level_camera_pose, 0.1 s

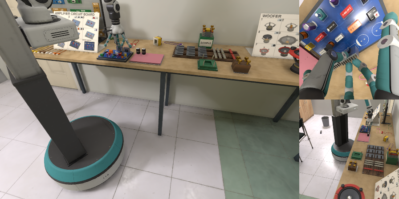R -234 389 1146, 3 100 0, 27 -1 96, 15, tips 0 -16 147, 104 -34 137, 9 12 147, -9 13 146, -104 -34 137. Base. Camera 1239, 0 63 78, 100 1 0
R441597537503600500527499596015t500500500i500500500m500500500r500500500l500500500 B500500500

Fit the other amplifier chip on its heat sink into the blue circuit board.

R441597536508600499527499596000t500506497m500496499r499496499
